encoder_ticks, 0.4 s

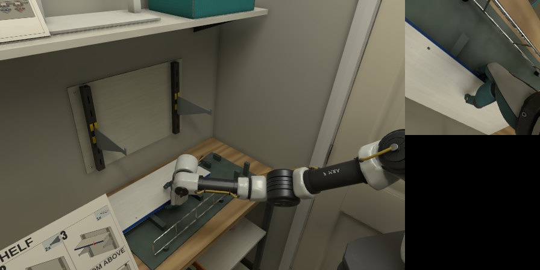R joints 30 33 55 16 -73 -143, 494 -624 48, 51 -67 -54, -32 43 -84, 34, tips 15 23 124, 21 71 125, 4 71 125, -12 72 121, -28 75 109. Torso joints 455. Base. Camera 559 199 830, -19 -83 -53, -98 20 4
2386,2421,2677,2230,1222,416,34,15,23,124,21,71,125,4,71,125,-12,72,121,-28,75,109,455,0,0,2048

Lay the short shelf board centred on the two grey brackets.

2461,2411,2546,2184,1315,383,34,15,22,124,21,72,125,4,71,125,-12,72,121,-28,72,109,455,0,0,2048
